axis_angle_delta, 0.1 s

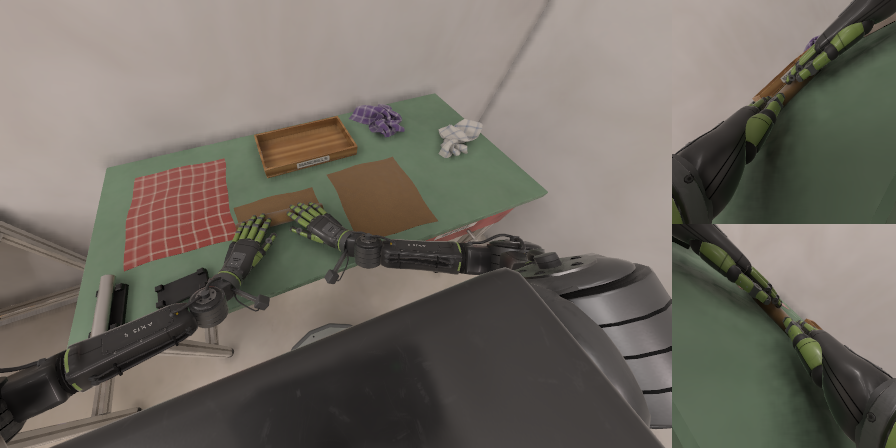R 426 -69 819, 42 23 -88, 76 44 48, 30, tips 55 104 75, 27 143 97, 4 153 102, -17 143 98, -40 123 85. L 423 86 820, 41 -23 -88, -76 44 -47, 30, tips 55 -104 74, 27 -143 97, 5 -154 101, -18 -145 97, -40 -123 85. Base. Head -20 58. Camera 86 -24 1428, 50 -18 -85, -34 -94 0

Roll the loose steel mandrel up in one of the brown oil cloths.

right position: 0.8 0.0 -0.2; rotation: -0.42 0.90 0.07 0.6; gripper: 2.8; thumb: 0.0 0.0 0.0; index: 0.0 -0.1 0.0; middle: 0.0 -0.4 0.4; ring: 0.0 -0.1 0.1; little: 0.0 0.1 0.0
left position: 0.8 0.0 -0.1; rotation: 0.14 0.98 0.15 0.4; gripper: 2.9; thumb: 0.0 0.0 0.0; index: 0.0 0.1 0.1; middle: 0.0 0.2 0.3; ring: 0.0 0.1 0.2; little: 0.0 0.0 0.1
base: 0.0 0.0 0.0
head: 0.1 0.0
